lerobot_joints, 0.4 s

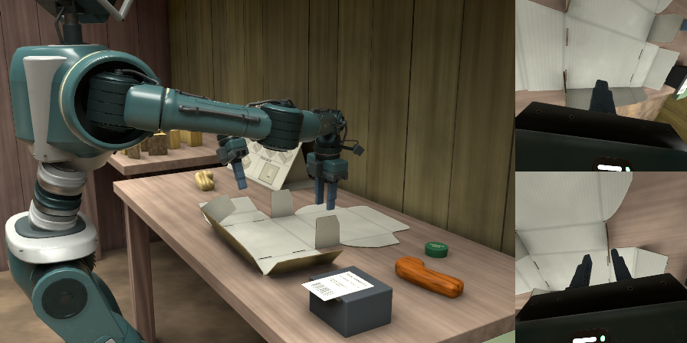R joints 78 20 -87 59 83 -81 36, 586 -132 120, 0 6 -100, 4 -100 -6, 36. L joints 76 42 -91 102 89 -59 51, 461 85 132, 5 -42 -90, -10 -90 42, 0. Torso joints 429. Base. Camera -193 -1217 543, 46 85 -25, 88 -48 -1
{"right_j1.pos": 78.2, "right_j2.pos": 20.0, "right_j3.pos": -86.7, "right_j4.pos": 59.1, "right_j5.pos": 83.2, "right_j6.pos": -81.5, "right_j7.pos": 36.5, "right_grip.pos": 32, "left_j1.pos": 76.4, "left_j2.pos": 42.1, "left_j3.pos": -91.2, "left_j4.pos": 101.5, "left_j5.pos": 89.1, "left_j6.pos": -58.9, "left_j7.pos": 51.5, "left_grip.pos": 0, "t1.pos": 428.5, "forward.pos": 0.0, "left.pos": 0.0, "turn_left.pos": 0.0}

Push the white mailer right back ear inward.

{"right_j1.pos": 78.6, "right_j2.pos": 15.3, "right_j3.pos": -87.3, "right_j4.pos": 49.6, "right_j5.pos": 81.9, "right_j6.pos": -82.4, "right_j7.pos": 38.7, "right_grip.pos": 32, "left_j1.pos": 76.4, "left_j2.pos": 42.1, "left_j3.pos": -91.2, "left_j4.pos": 101.4, "left_j5.pos": 89.1, "left_j6.pos": -58.8, "left_j7.pos": 51.3, "left_grip.pos": 0, "t1.pos": 428.5, "forward.pos": -0.1, "left.pos": -0.1, "turn_left.pos": 0.0}
